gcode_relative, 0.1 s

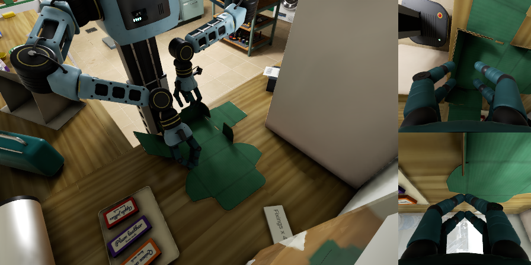R 586 -181 99, 57 -2 -82, 4 100 0, 0, tips 19 -7 131, 19 6 131, -19 6 131, -19 -7 131. L 365 -25 106, 9 -5 -99, 98 19 8, 33, tips 19 25 131, 19 -24 131, -19 -24 131, -19 25 131. Base. Camera 902 -349 656, -54 36 -76, 62 78 -6

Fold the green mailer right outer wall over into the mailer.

T1 G91 G1 X-0.1 Y0.0 Z-4.6
T1 M100 (thumb) 0.0 -1.3 0.6
T1 M100 (index) 0.0 1.9 1.3
T1 M100 (middle) 0.0 1.9 1.3
T1 M100 (ring) 0.0 -2.0 1.3
T2 G91 G1 X6.9 Y-2.3 Z-4.8 A0.5 B1.1 C3.7 S33.5
